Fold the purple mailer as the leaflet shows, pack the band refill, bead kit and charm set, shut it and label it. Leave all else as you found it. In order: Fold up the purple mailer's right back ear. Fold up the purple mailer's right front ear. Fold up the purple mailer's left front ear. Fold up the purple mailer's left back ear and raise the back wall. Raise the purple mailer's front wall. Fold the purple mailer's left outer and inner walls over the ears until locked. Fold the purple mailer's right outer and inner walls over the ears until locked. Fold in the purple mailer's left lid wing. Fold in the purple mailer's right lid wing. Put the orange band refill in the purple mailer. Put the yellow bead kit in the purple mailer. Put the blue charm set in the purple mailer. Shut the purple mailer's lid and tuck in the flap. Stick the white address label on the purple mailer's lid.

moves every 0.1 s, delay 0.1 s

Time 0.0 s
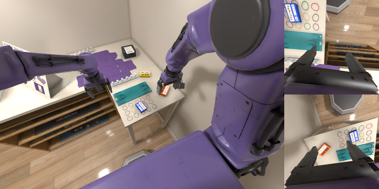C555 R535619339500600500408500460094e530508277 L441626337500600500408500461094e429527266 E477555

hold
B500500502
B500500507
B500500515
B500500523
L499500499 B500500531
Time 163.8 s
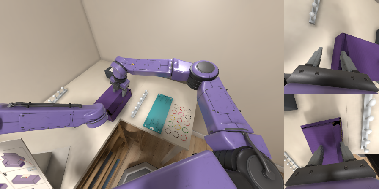C550 R464626356481598509589521459053e554565328 L436633318462583541541476588059e393545262 E482550

R504514499493500487500
R502510500496500492500
hold
R500503501
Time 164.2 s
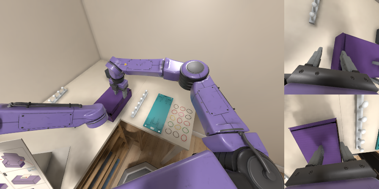C550 R466629355496600502590504457053e546564326 L436633318463583541542476588059e393545262 E482550

hold
R500501502 L500501502500500500500
hold
hold
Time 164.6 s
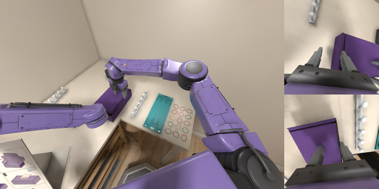C550 R466630355497600502590503457053e546564326 L436633318463583541541475588059e393545261 E482550

R500501501
hold
L499502500498500500500
R499500500500500501500 L499506499496500501500
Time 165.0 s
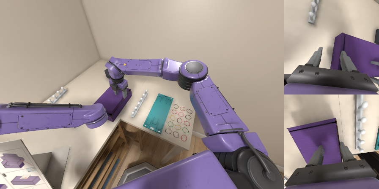C550 R466630355497600502590503457053e546564326 L436633318463583541542475587059e393545261 E482550

L498509498494500501500
R500503500499500499500 L498510497
R501508501498500496500
R501512501497500494500
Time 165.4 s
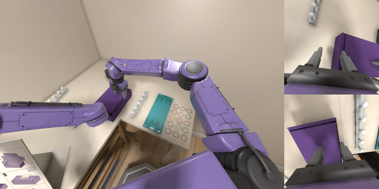C550 R466630355497600501590503457053e546565326 L436633318462584539542477588059e393545262 E482550

R500513501497500494500 L499510498496501500500
R500510501
hold
R500498501
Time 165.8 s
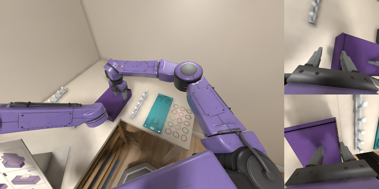C550 R466633355503600499590497457053e542566326 L436633318463584540542476588059e393545261 E482550

R500492501
R500484501 L499510498
R499478502
R499483501
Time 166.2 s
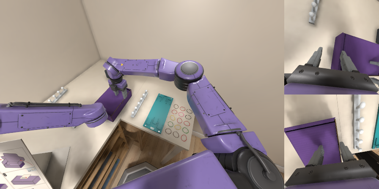C550 R466630355503600499590497457053e542564325 L436633318463584540542476588059e393545261 E482550

hold
R500498501
hold
hold
hold
